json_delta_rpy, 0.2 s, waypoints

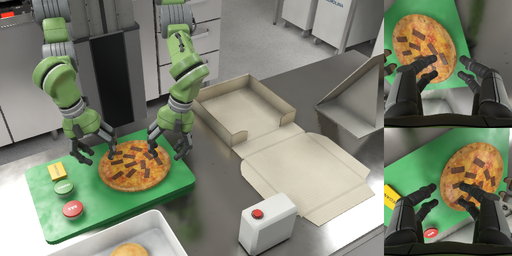R 506 -231 66, 11 24 -97, 40 88 26, 43, tips 19 -29 147, 18 30 146, -18 29 146, -18 -29 147. L 581 -69 65, -11 -23 -97, 40 88 -26, 43, tips 18 29 146, 18 -29 146, -18 -29 146, -18 29 147. Base. Camera 1296 -391 780, -67 38 -63, 49 87 0

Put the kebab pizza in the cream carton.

{"right": {"position": {"x": 4.0, "y": 21.4, "z": -26.9}, "rotation": {"roll": 0.0, "pitch": 0.1, "yaw": 0.0}, "thumb": {"thumb_x": 0.0, "thumb_y": -0.2, "thumb_z": -0.5}, "index": {"index_x": 0.0, "index_y": 0.3, "index_z": 0.1}, "middle": {"middle_x": 0.0, "middle_y": 0.3, "middle_z": 0.1}, "ring": {"ring_x": 0.0, "ring_y": -0.5, "ring_z": 0.1}}, "left": {"position": {"x": -6.3, "y": -8.3, "z": -27.2}, "rotation": {"roll": 0.3, "pitch": 0.1, "yaw": 0.0}, "grip": 0.33, "thumb": {"thumb_x": 0.0, "thumb_y": -0.2, "thumb_z": 0.3}, "index": {"index_x": 0.0, "index_y": -0.2, "index_z": 0.7}, "middle": {"middle_x": 0.0, "middle_y": -0.2, "middle_z": 0.7}, "ring": {"ring_x": 0.0, "ring_y": 0.2, "ring_z": 0.7}}, "base": {"forward": 0.2, "left": -0.3, "turn_left": 0.0}}
